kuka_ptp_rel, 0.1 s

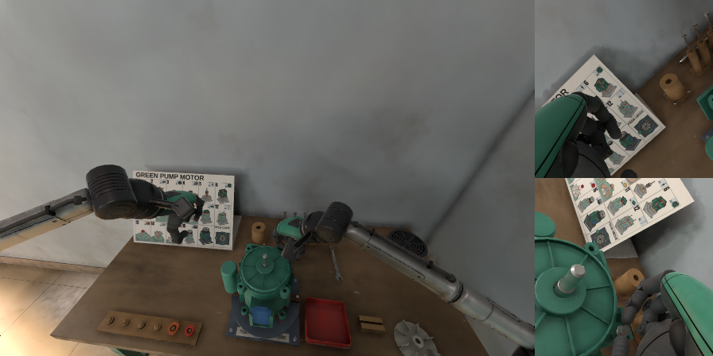R joints 44 35 -60 110 43 -66 18, 438 -7 211, 0 -1 -100, 71 71 -1, 6, tips 18 32 106, 19 61 109, 7 45 71, -10 41 63, -21 40 57. L joints 24 75 -25 137 53 -71 46, 401 231 318, 1 -1 -100, -99 15 -1, 21, tips 17 -22 106, 17 -72 107, 7 -43 74, -10 -40 66, -21 -39 60. Torso joints 375. Base. Camera 98 10 692, 82 9 -57, 11 -99 0

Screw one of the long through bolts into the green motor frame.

R: GRIP(3.3)
R: SET_thumb({thumb_x -2.9, thumb_y 0.9, thumb_z 0.0})
R: SET_index({index_x 2.4, index_y -1.4, index_z -0.4})
L: PTP_REL {A1 -0.04, A2 0.07, A3 0.03, A4 0.02, A5 0.02, A6 0.06, A7 0.02}
L: GRIP(21.3)
